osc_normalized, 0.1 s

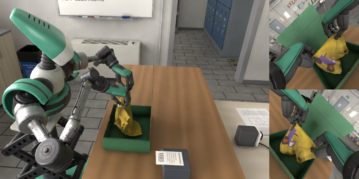R 439 -66 1020, 13 12 -98, 90 39 16, 0, tips 19 44 122, 21 61 126, 4 59 126, -12 52 121, -28 54 109. L 440 63 1025, 15 -11 -98, -91 36 -18, 0, tips 15 -48 120, 23 -59 126, 3 -57 125, -12 -50 121, -28 -52 109. Base. Camera 589 -933 1597, -9 87 -49, 99 10 1

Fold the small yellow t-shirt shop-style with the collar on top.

[-0.006, 0.000, -0.003, 0.005, 0.006, -0.001, 1.00, 0.000, 0.000, 0.000, 0.000, 0.000, 0.000, 0.000, 0.000, 0.000, 0.000, 0.000, 0.000, 0.000, 0.000, 0.000, -0.006, 0.000, -0.003, 0.000, 0.000, 0.000, 1.00, 0.000, 0.000, 0.000, 0.000, 0.000, 0.000, 0.000, 0.000, 0.000, 0.000, 0.000, 0.000, 0.000, 0.000, 0.000, 0.000, 0.000, 0.000]
